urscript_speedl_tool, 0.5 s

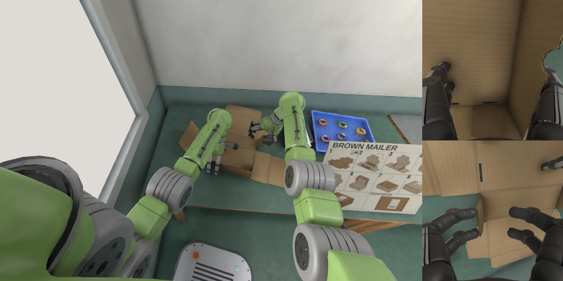R 229 676 514, -27 96 10, -91 -29 31, 44, tips 18 -29 130, 18 31 130, -18 31 130, -18 -30 131. L 27 724 422, -1 100 -9, -30 -9 -95, 126, tips 19 75 146, 18 -74 147, -18 -74 146, -18 74 147. Base. Camera 1526, 0 80 59, 100 0 0

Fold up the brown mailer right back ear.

speedl(in_tool([0.001, 0.088, 0.047, -0.07, 0.00, 0.00]), a=5) # right
rq_move(185) # right
set_thumb([0.000, 0.008, -0.002]) # right
set_index([0.000, -0.012, -0.002]) # right
set_middle([0.000, -0.012, -0.003]) # right
set_ring([0.000, 0.013, -0.004]) # right
speedl(in_tool([-0.001, 0.000, 0.000, 0.00, 0.00, 0.00]), a=5) # left
rq_move(0) # left
set_thumb([0.000, 0.000, 0.000]) # left
set_index([0.000, 0.003, 0.000]) # left
set_middle([0.000, 0.000, 0.000]) # left
set_ring([0.000, 0.000, 0.000]) # left
set_base([0.000, 0.000, 0.000])
